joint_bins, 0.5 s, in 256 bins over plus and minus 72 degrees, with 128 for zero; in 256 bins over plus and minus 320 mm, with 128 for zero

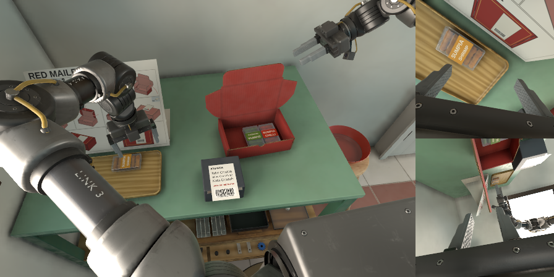R joints 89 29 -71 58 -69 43 44, 658 -121 268, -2 89 -45, -100 -1 4, 40. L joints 111 44 -128 87 -68 16 -32, 560 421 94, 0 0 -100, 28 -96 0, 110. Torso joints 681. Base. Camera 58 261 706, 62 -8 -78, -18 -98 -4

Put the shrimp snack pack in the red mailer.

128 128 128 128 128 128 128 93 128 133 124 116 128 132 83 255 128 128 128 128
